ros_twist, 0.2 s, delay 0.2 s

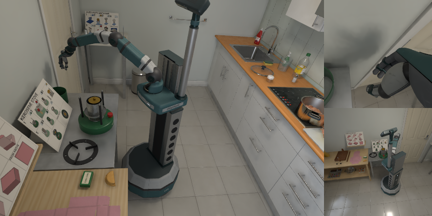R 503 -571 218, 13 18 -97, 33 -94 -13, 28, tips 16 24 124, 21 67 126, 4 68 125. Base. Camera 834 1046 1070, -51 -61 -61, -81 58 10

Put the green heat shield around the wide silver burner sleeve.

twist: {linear: {x: 0.115, y: 0.047, z: -0.058}, angular: {x: 0.17, y: -0.13, z: -0.23}}
gripper: {position: 0.022}
thumb: {thumb_x: 0.002, thumb_y: 0.008, thumb_z: 0.000}
index: {index_x: 0.000, index_y: 0.000, index_z: 0.000}
middle: {middle_x: 0.000, middle_y: -0.006, middle_z: -0.003}
cmd_vel: {linear: {x: 0.000, y: 0.000}, angular: {z: 0.00}}
